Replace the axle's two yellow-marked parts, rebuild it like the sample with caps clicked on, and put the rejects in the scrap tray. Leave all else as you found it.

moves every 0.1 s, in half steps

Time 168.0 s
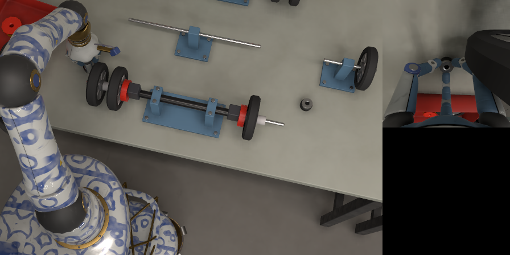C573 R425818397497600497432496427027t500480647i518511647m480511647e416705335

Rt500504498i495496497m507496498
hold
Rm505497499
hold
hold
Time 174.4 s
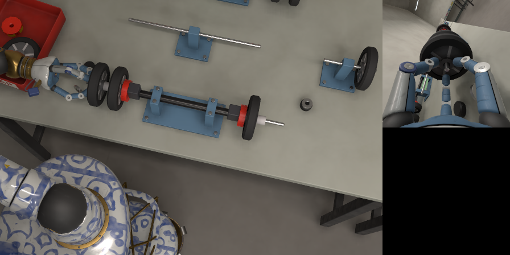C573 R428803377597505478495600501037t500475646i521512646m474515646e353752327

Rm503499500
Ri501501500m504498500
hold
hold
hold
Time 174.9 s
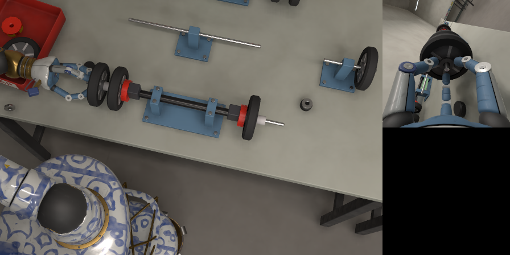C573 R428803377597505478495600501037t500474646i522513646m477513646e353752327

hold
hold
hold
hold
hold
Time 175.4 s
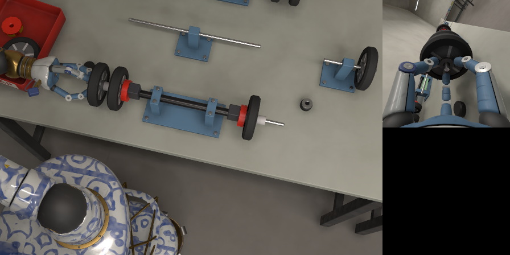C573 R428803377597505478495600501037t500474646i523513646m477513646e353752327

hold
hold
hold
hold
hold
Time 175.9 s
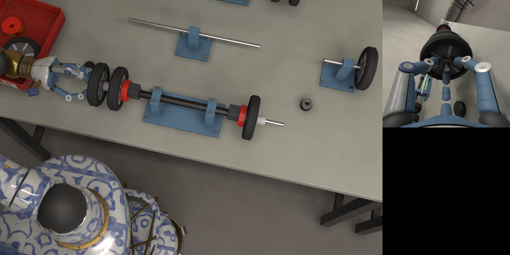C573 R428803377597505478495600501037t500474646i523513646m477513646e353752327

hold
hold
hold
hold
hold
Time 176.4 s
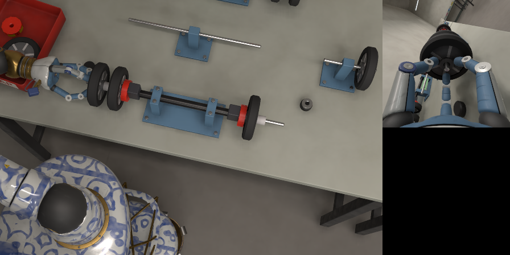C573 R428803377597505478495600501037t500474646i523513646m477513646e353752327

hold
hold
hold
hold
hold
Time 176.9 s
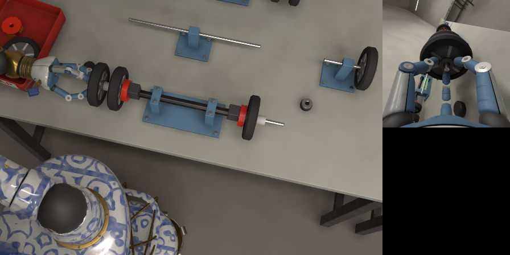C573 R428803377597505478495600501037t500474646i523513646m477513646e353752327

hold
hold
hold
hold
hold
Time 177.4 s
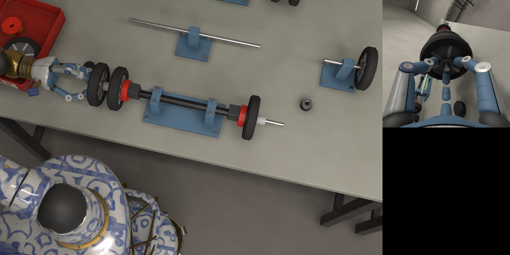C573 R428803377597505478495600501037t500474646i523513646m477513646e353752327

hold
hold
hold
hold
hold
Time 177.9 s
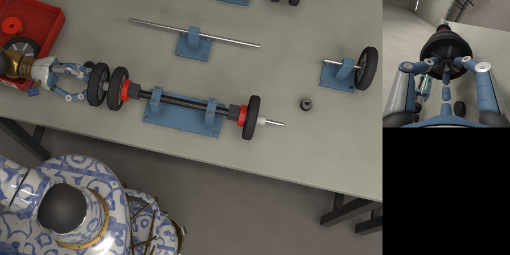C573 R428803377597505478495600501037t500474646i523513646m477513646e353752327

hold
hold
hold
hold
hold
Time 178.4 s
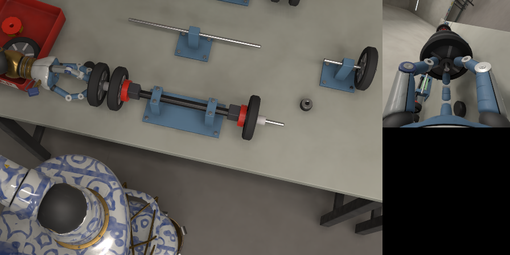C573 R428803377597505478495600501037t500474646i523513646m477513646e353752327

hold
hold
hold
hold
hold
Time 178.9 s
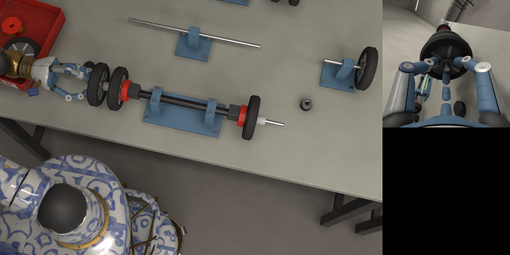C573 R428803377597505478495600501037t500474646i523513646m477513646e353752327

hold
hold
hold
hold
hold
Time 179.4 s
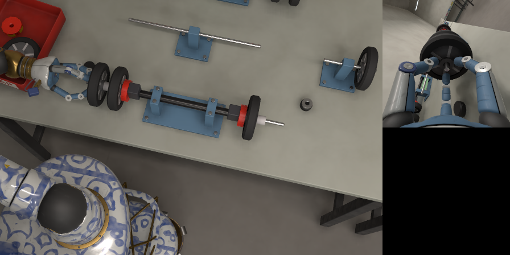C573 R428803377597505478495600501037t500474646i523513646m477513646e353752327

hold
hold
hold
hold
hold
